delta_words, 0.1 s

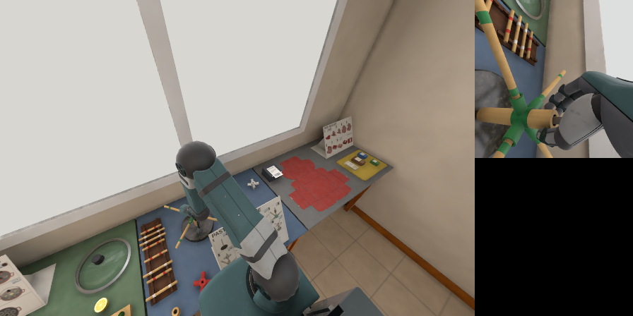R -251 810 457, 9 86 51, -99 0 17, 27, tips 15 24 124, 24 66 126, 6 64 125. Base. Camera 1001, 0 67 74, 100 0 0

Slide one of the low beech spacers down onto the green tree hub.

R right 0 open 21t500491500i500512500m500514500 B500500500
